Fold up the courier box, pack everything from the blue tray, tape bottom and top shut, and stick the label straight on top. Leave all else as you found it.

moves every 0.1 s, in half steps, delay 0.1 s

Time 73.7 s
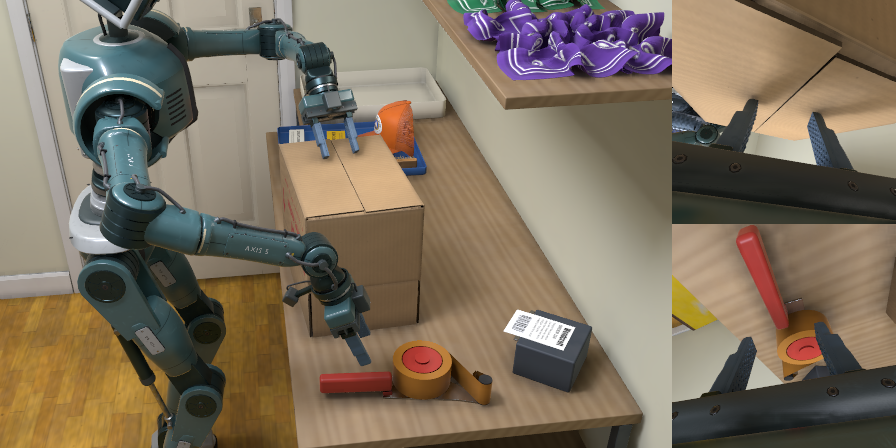C532 R511740514537593501499500600065e425657503 L500686613526572436593498537056e460660717

R527566494
R522558499
R520554501
R512534500
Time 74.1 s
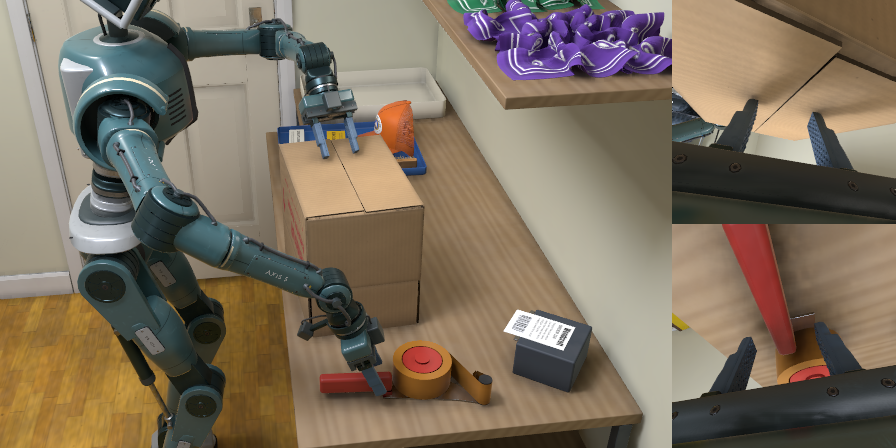C532 R516754514537593502496499600065e434661507 L500686613526572436593498537056e460660717

R506514499
hold
hold
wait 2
R500502498
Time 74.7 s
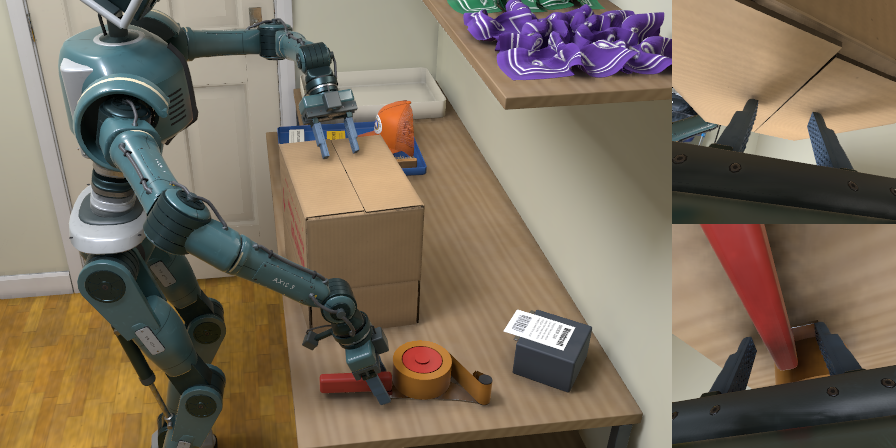C532 R517757514537593502496499600065e435662508 L500686613526572436593498537056e460660717

hold
hold
hold
R502502500500500500460
R502502500500500500460
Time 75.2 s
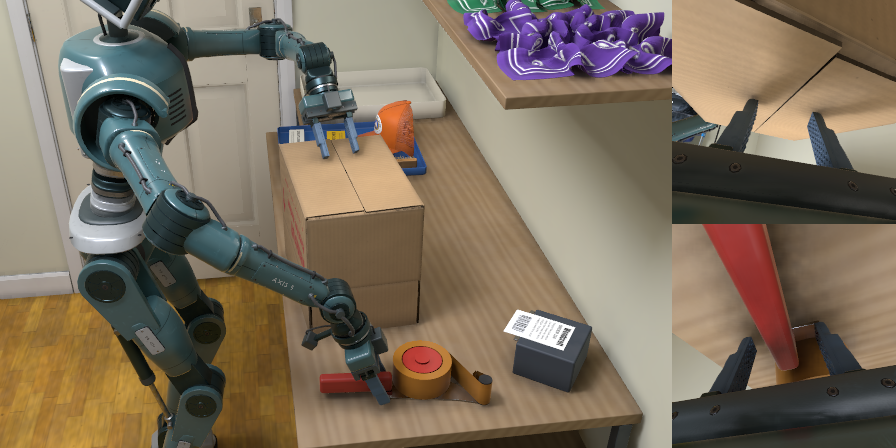C532 R516757513537593502496499600065e434662507 L500686613526572436593498537056e460660717

R502502500500500500460
R502502500500500500460
R502504500500500500460
hold
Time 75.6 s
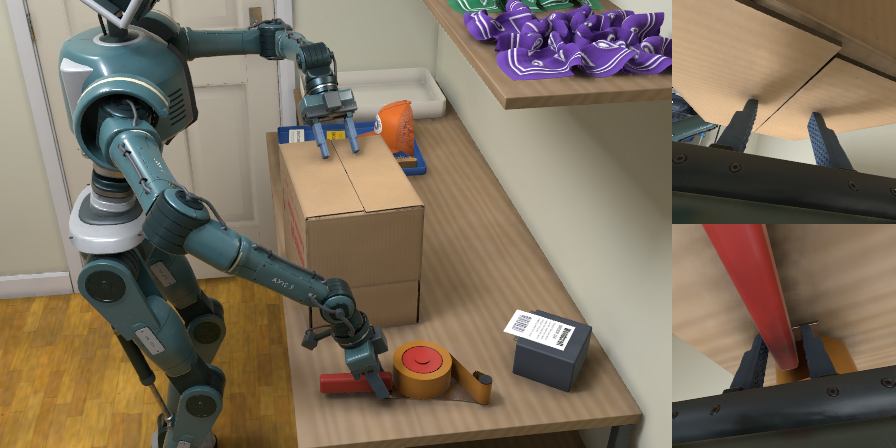C532 R516756513538593502496499600028e434662507 L500686613526572436593498537056e460660717

hold
hold
hold
hold
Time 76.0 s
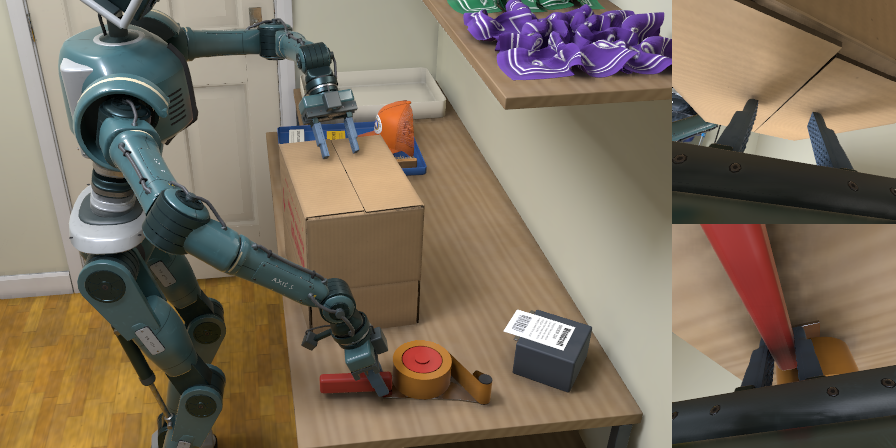C532 R517757513538593501496500600022e434662507 L500686613526572436593498537056e460660717

R500502500 L504530499
L506530499505502505500 B498498503
R500502498500502502500 L510530498 B496496506
R497502496500504502500 L512530498505504505500 B494494509
R495502495502506500500 L514530496505506505500 B492492511
